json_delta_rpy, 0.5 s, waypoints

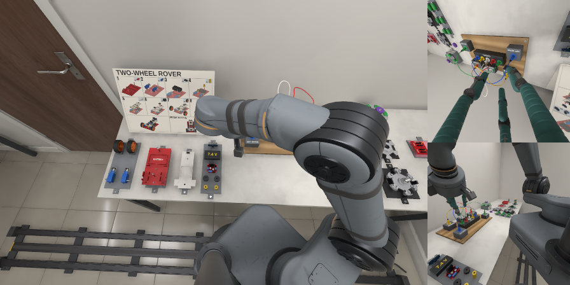R 326 374 228, 64 -5 -77, -77 5 -64, 54. Base. Camera -18 215 779, 31 34 -89, 74 -68 0

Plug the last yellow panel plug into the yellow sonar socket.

{"arm": {"position": {"x": -11.1, "y": -12.1, "z": 3.7}, "rotation": {"roll": -0.6, "pitch": 0.0, "yaw": -0.3}, "grip": 0.91}, "base": {"forward": -0.1, "left": 0.1, "turn_left": 0.0}}
